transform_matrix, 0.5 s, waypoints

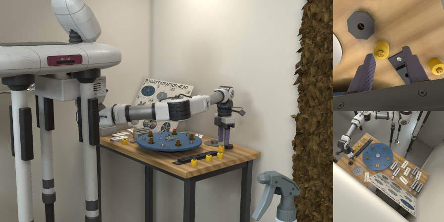R 795 -256 54, -1 0 -100, -40 -92 0, 43. Base. Camera -824 -1472 595, 70 69 -20, 70 -71 1
matrix: 0.916 -0.402 -0.005 0.795 -0.402 -0.916 0.001 -0.256 -0.005 0.001 -1.000 0.054; gripper: 0.043
base: 0.000 0.000 0.000

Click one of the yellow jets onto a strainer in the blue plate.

matrix: 0.916 -0.402 -0.005 0.798 -0.402 -0.916 0.001 -0.243 -0.005 0.002 -1.000 0.018
